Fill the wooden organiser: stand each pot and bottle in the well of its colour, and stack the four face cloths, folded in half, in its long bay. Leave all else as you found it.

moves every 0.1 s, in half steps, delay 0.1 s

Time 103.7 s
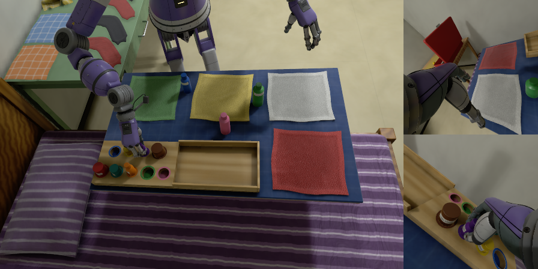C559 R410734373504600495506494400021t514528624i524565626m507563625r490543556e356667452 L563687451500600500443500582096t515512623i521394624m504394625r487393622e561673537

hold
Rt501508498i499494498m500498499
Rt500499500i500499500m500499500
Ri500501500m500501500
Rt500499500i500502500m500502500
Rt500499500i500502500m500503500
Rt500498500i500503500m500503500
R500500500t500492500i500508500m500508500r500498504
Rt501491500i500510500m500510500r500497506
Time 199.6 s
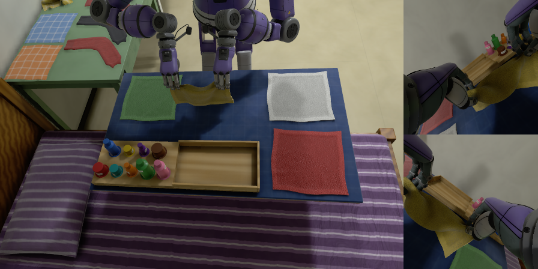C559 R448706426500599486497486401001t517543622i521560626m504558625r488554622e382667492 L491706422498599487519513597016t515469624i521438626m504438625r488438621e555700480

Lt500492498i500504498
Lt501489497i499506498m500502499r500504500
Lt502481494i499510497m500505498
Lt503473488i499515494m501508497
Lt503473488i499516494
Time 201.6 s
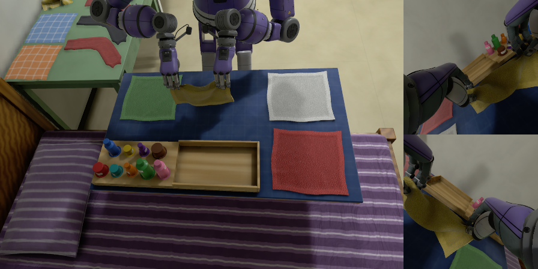C559 R448706426500599486497486401001t517543622i521560626m504558625r488554622e382667492 L491706422498599487519513597006t515462623i521442625m503441625r487446622e555700480

hold
hold
R504502498499500502500 L504500498499500502500
R507504493 L509502491
R515508486497500500500 L516508484497500500500
R522512479496500499500 L522512479496500499500
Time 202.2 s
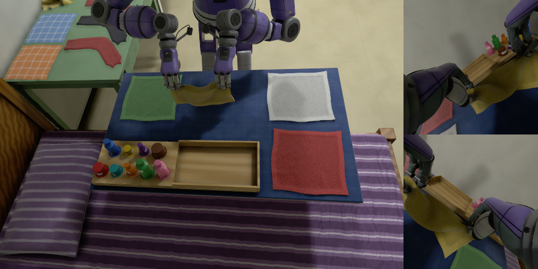C559 R449706425499599486497486401001t517543622i521560626m504558625r488554622e384669491 L492706421497599486519514597006t515462623i521442625m503441625r487446622e557700481

R530516472496500499500e528524475 L532516473494500501500
R533518467494498501500e531526471 L536520467
R533518467494498501500 L537518465496500502500
R531518471494500501500 L532516469494500501500
R526514474 L526514474494500501500
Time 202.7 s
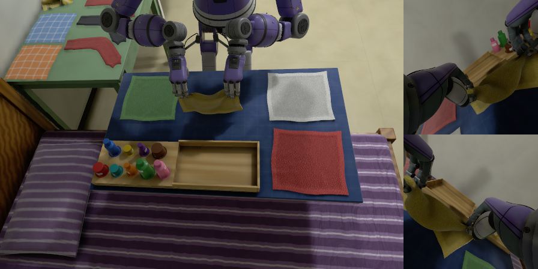C559 R458711416499598481498481402001t517543622i521560626m504558625r488554622e392677484 L501711412497598482519518596006t515462623i521441625m503441625r487446622e567698482

R520510480497498500500 L521512481496498502500
R514506488 L514506488
R507504493498500499500 L509504491
hold
R500502500
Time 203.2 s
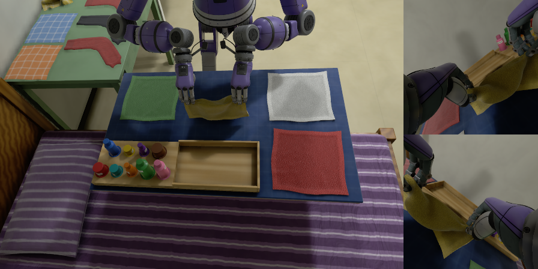C559 R462713412499598479498479402001t517543622i521560626m504558625r488554622e396679482 L505713408496598480518521596006t515462623i521441625m503441625r487446622e570697482

R499504502 L499502502
R499506502 L500506503
R500512503497500500500 L500512503497500500500
R500518503 L500516503e511498508
R501522506497500500500 L501522506
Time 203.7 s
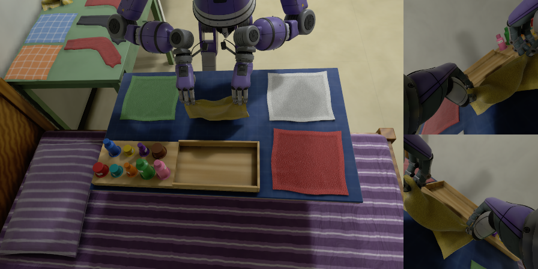C559 R462715412499598479498479402001t517543622i521560626m504558625r488554622e396679483 L505715408496598479518521596006t515462623i521441625m503441625r487446622e570697484

R500524510 L503526510497500500500
R503524517496500499500 L503526517494502501500
R502522521 L501520523
R501518526496500499500 L501518526494500501500
R503516527493500500500m501491496 L503518527494498501500
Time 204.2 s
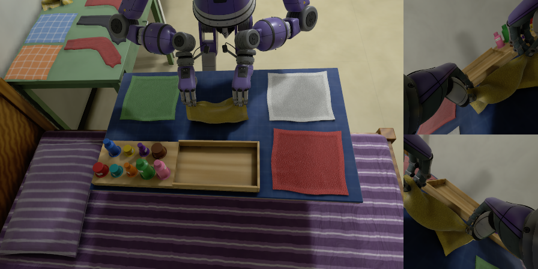C559 R462721416499597476498476403001t517543622i521560626m504559625r488554622e396682487 L505721412495597476519524595006t515462623i521441625m503441625r487446622e573697489

R502518528 L502518528494500501500
R503518527494500501500e496502519 L503518527494500501500
R503518527493500500500m500491496 L501518526494500501500
R501520526494500501500 L501520526494500501500
R501522526494500501500 L501522526494500501500
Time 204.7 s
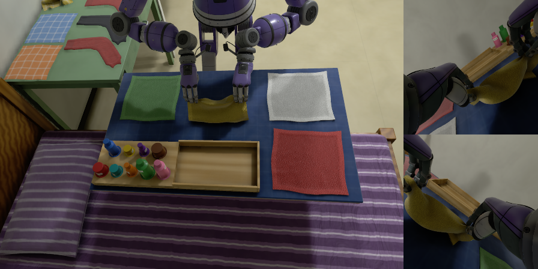C559 R463726423499595470498470405001t517543622i521560626m505559625r488554622e395683494 L506726419494596471518530594006t515461623i521441626m503441625r487446622e576696499

R502520524493500500500 L502520524494500501500
R501520523 L502520524494500501500
R501524523496500499500 L502524524494500501500
R500524520 L503524520494500501500
R502522518496500499500 L501522516
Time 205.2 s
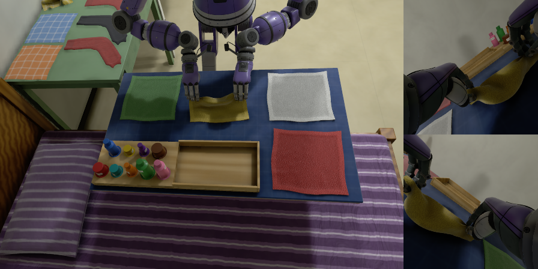C559 R463732429499594465498465406001t517544622i521561626m504559625r488554622e395684501 L507732426493594466518535592006t515461623i521441626m503440625r487446622e577696508

R502518514 L499518514497500500500
R502516514497500500500 L499516514497500500500e503496512
R502512511 L502514511
R501512508 L503510507
R499508504 L501506506499500502500
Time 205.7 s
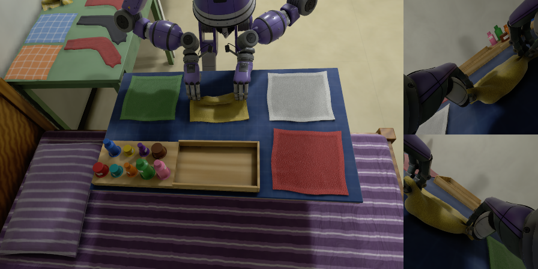C559 R464736433499593463498463407001t517544622i521561626m504559625r488554622e396686504 L507737429493593464518537591006t515461623i521441626m503440625r487446622e577695512

R499504502 L500504503
hold
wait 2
Rt502521490i499482493m500493497r500501500 Lt503475488i499517493m501508496r500499499
Rt500504498i500494497m500501499r500509500 Lt501491496i499505497m501500498r500492500
Rt498485502i500507499m500510500r500513500 Lt500510501i499492500m501491500r500488500
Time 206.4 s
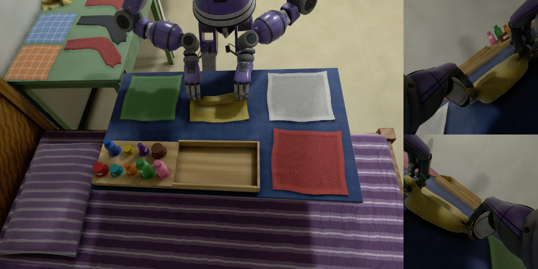C559 R464738434499593463498463407001t517544622i521561626m504559625r488554622e396686505 L507738430492593463517538591006t515461623i521441626m503440625r487446622e577694513

Rt498478503i500511500m500513500r500516500 Lt499518501i500488500m500488500r500485500
Rt498477502i500513500m500511500r500512500 Lt500519501i500488500m500489500r500489499
Rt500488501i500506500m500505500 Li500493500m500495500r500493499
Rt500497500 Lt500503500i500498500m500499500
hold
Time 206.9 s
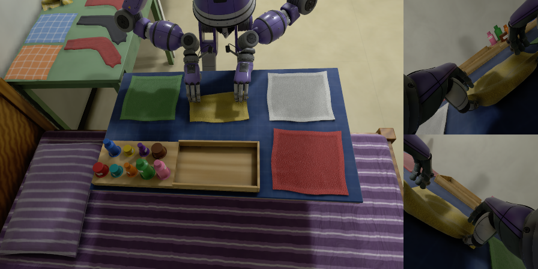C559 R464738434499593463498463407037t515520624i521573625m504573625r487573622e396686505 L507738430492593463517538591038t515480624i521427625m504427625r487428621e577694513

Li500501500
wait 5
R500498500t500496500i500504500m500504500r500504500 L500498500t500503500i500496500m500496500r500496500
R499494502 L499494502501500498500
R499484502502500501500 L500484503504500498500
R499474502504500501500e491492489 L502474501506500499500
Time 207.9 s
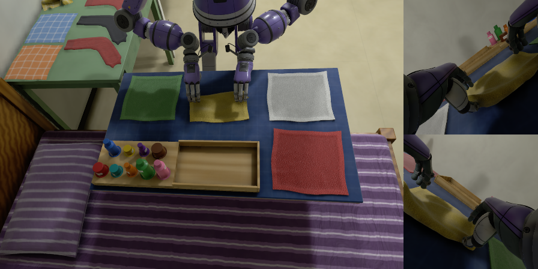C559 R463737434499593463498463407043t515518624i521576625m504576625r487577622e396686505 L507737430493593464518537591043t515482624i521424626m504424625r487424621e577694513

R497466498508500499500 L502468497508500499500
R495464494513500499500 L503464492512500497500
R493464485514500501500 L502464484515500496500
R494472478517500500500 L502472477518500496500
R493482468520500500500 L501482468518500496500
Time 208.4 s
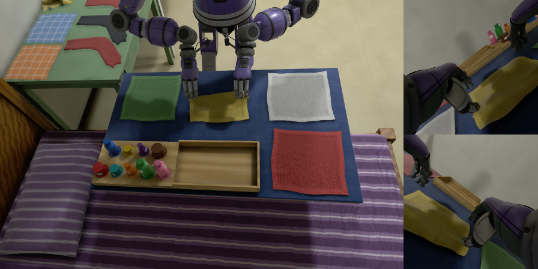C559 R462727432499597475498475403044t515517624i521576625m504577625r487577622e393682499 L508727428496597476519524595044t515482624i521424626m504423625r487423621e578695504

R494490464520500500500 L501490464517498497500
R495496462517502500500 L501496461517498497500
R495502462514502501500 L501502461517498497500
R495508462513502499500e506494465 L501508461514496498500
R497512466510502500500 L501512464510496500500
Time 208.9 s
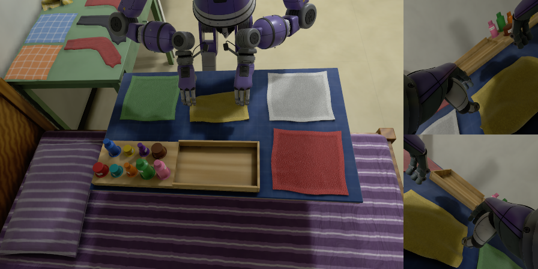C559 R461726423499599489497489401044t515517624i521576625m504577625r487577622e395681491 L508727419499599490517510598044t515482624i521424626m504423625r487423621e573697493

R497512470507500500500 L501512468507496500500
R498510476506500499500 L499510477506496499500e490500476
R500508483 L499506484
R500504490503500500500 L500504490503498500500
R499502494 L501502496
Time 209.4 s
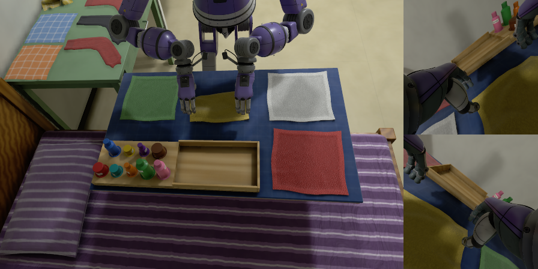C559 R460730417500600495497495400044t515517624i521576625m504577625r487577622e397681485 L508729412499600496514504599044t515482624i521424626m504423625r487423621e570697486

L501502498
hold
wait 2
R500502500t500497500i500503500m500503500r500503500 L500502500t500504500i500497500m500497500r500497500
R500504500503500500500 L500504500503500500500
R502508501506500499500m500502500 L500508503506500499500m500498500
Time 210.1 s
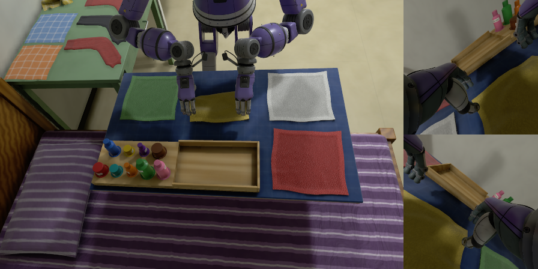C559 R460730416500600496497496400047t515516624i521578625m504578625r487579622e397681484 L508730412500600497514503599047t515484624i521422626m504422625r487422621e569698485

R503510502507500500500 L500510503507500497500
R503516502512500501500 L499514504510500497500
R504520501513500499500 L498518506513500499500
R504520501513502499500 L500522507513500499500
R503520502513502499500 L501520506513500499500
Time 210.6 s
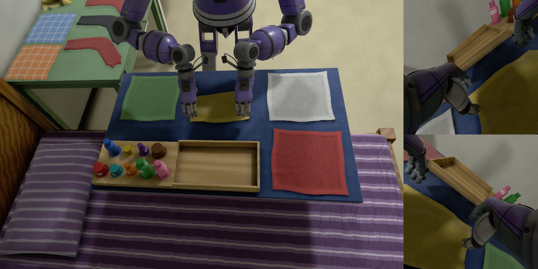C559 R461735417500600507496507400050t515514624i521579625m504579625r487580622e399682482 L508735414501600507514493599050t515486624i521421625m504421625r487420621e567698484

R503518502513500499500 L501518506513500499500
R503516502512500501500 L499516504511500498500
R504512501507500500500 L500512503508500499500
R504510501506500499500 L500508503506500499500
L500506503
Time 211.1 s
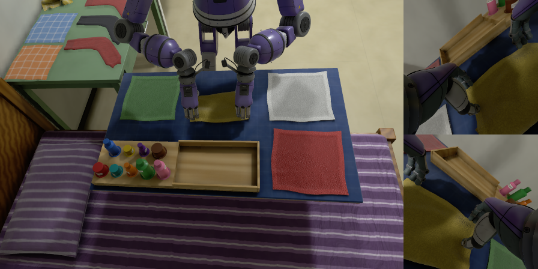C559 R462738418501599515496515401050t515514624i521579625m504579625r487580622e401683480 L508738415502599516514484598050t515486624i521421625m504421625r487420621e566698482

R500504500503500500500 L499504502503500500500
L500504500
R500502500
R500504500 L500504500
R500506500 L500506500
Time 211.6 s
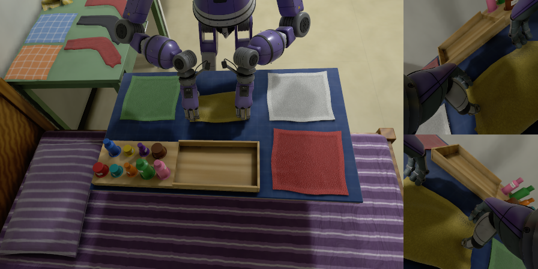C559 R462740418501598517496517402050t515514624i521579625m504579625r487580622e402683480 L509740416503598517514482597050t515486624i521421625m504421625r487420621e566698482

R500508500 L500508500
R500508500 L500508500
R499508502 L499508502
R500508500 L500508500
R500508500 L500506500
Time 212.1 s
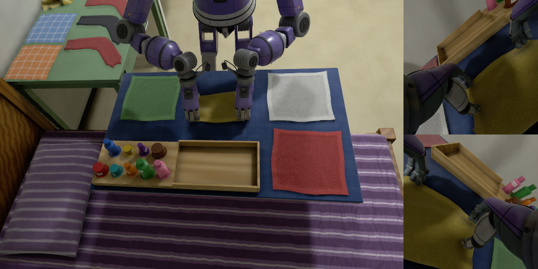C559 R462741418501598517496517402050t515514624i521579625m504579625r487580622e402684480 L508742416503598517514482597050t515486624i521421625m504421625r487420621e566698482

R500506500 L500504500
L500504500
L500504500
hold
Ri500501501 Li500499500
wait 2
R500504497 L501502498
